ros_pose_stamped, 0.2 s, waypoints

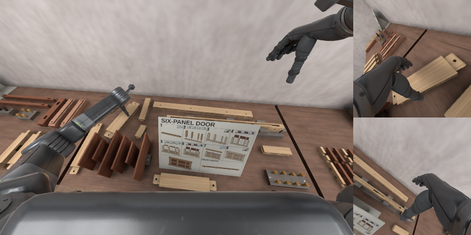R 399 -320 464, 0 0 -100, 100 0 0, 96, tips 15 -12 123, 21 106 124, 4 106 125, -13 107 122, -28 104 102. L 523 355 76, 0 0 -100, -41 -91 0, 91, tips 15 7 124, 21 -100 125, 4 -100 125, -12 -100 122, -28 -100 105. Base. Head 0 55. Camera 63 0 672, 57 0 -82, 0 -100 0
right_pose: {position: {x: 0.3990, y: -0.3203, z: 0.4645}, orientation: {x: 0.707, y: 0.707, z: -0.002, w: 0.000}}
right_gripper: {position: 0.0960}
right_thumb: {thumb_x: 0.0150, thumb_y: -0.0121, thumb_z: 0.1231}
right_index: {index_x: 0.0211, index_y: 0.1057, index_z: 0.1242}
right_middle: {middle_x: 0.0040, middle_y: 0.1064, middle_z: 0.1253}
right_ring: {ring_x: -0.0125, ring_y: 0.1067, ring_z: 0.1216}
right_little: {little_x: -0.0282, little_y: 0.1044, little_z: 0.1022}
left_pose: {position: {x: 0.5232, y: 0.3554, z: 0.0761}, orientation: {x: 0.978, y: -0.210, z: 0.000, w: 0.000}}
left_gripper: {position: 0.0912}
left_thumb: {thumb_x: 0.0154, thumb_y: 0.0065, thumb_z: 0.1243}
left_index: {index_x: 0.0210, index_y: -0.0995, index_z: 0.1253}
left_middle: {middle_x: 0.0041, middle_y: -0.0999, middle_z: 0.1252}
left_ring: {ring_x: -0.0124, ring_y: -0.1005, ring_z: 0.1215}
left_little: {little_x: -0.0282, little_y: -0.0999, little_z: 0.1047}
base: {forward: 0.0000, left: 0.0000, turn_left: 0.000}
head: {pan: -0.001, tilt: 0.958}

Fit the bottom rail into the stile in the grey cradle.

right_pose: {position: {x: 0.3990, y: -0.3201, z: 0.4645}, orientation: {x: 0.706, y: 0.709, z: 0.001, w: 0.003}}
right_thumb: {thumb_x: 0.0149, thumb_y: -0.0120, thumb_z: 0.1231}
right_index: {index_x: 0.0211, index_y: 0.1056, index_z: 0.1243}
right_ring: {ring_x: -0.0126, ring_y: 0.1067, ring_z: 0.1216}
right_little: {little_x: -0.0282, little_y: 0.1043, little_z: 0.1022}
left_pose: {position: {x: 0.5242, y: 0.3545, z: 0.0455}, orientation: {x: 0.978, y: -0.210, z: 0.000, w: -0.002}}
left_gripper: {position: 0.0906}
left_index: {index_x: 0.0210, index_y: -0.0992, index_z: 0.1258}
left_middle: {middle_x: 0.0041, middle_y: -0.0995, middle_z: 0.1253}
left_ring: {ring_x: -0.0125, ring_y: -0.1015, ring_z: 0.1216}
left_little: {little_x: -0.0281, little_y: -0.0993, little_z: 0.1051}
base: {forward: -0.0005, left: -0.0006, turn_left: 0.000}
